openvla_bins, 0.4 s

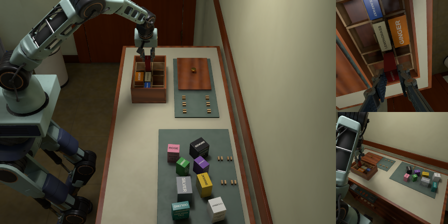R -95 -255 1569, -1 41 91, -100 -1 -1, 25. Base. Camera 1077, 1 -71 -71

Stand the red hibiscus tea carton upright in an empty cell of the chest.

128 133 134 128 128 128 24 128 128 128
